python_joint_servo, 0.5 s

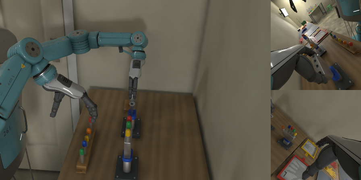R joints 134 45 -75 114 94 -103 70, 437 -174 1210, 0 0 -100, 100 0 0, 96, tips 15 -12 123, 21 106 124, 4 106 125. L joints 111 39 -93 51 130 -89 -76, 593 274 1031, 0 0 -100, 0 100 0, 87, tips 16 0 124, 24 -102 125, 6 -101 125. Torso joints 247. Camera 627 -861 1735, -2 85 -53, 100 5 4
right.servo_j([2.346, 0.784, -1.311, 1.997, 1.633, -1.790, 1.215])
right.gripper.move(0.096)
right.move_thumb(0.015, -0.012, 0.123)
right.move_index(0.021, 0.106, 0.124)
right.move_middle(0.004, 0.106, 0.125)
left.servo_j([1.930, 0.677, -1.627, 0.886, 2.270, -1.556, -1.326])
left.gripper.move(0.087)
left.move_thumb(0.016, 0.000, 0.124)
left.move_index(0.024, -0.102, 0.125)
left.move_middle(0.006, -0.101, 0.125)
torso.move(0.247)

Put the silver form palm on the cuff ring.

right.servo_j([2.346, 0.785, -1.310, 1.998, 1.633, -1.790, 1.215])
left.servo_j([1.921, 0.680, -1.621, 0.871, 2.276, -1.574, -1.342])
left.gripper.move(0.072)
left.move_thumb(0.016, -0.035, 0.122)
left.move_index(0.023, -0.087, 0.128)
left.move_middle(0.006, -0.080, 0.124)
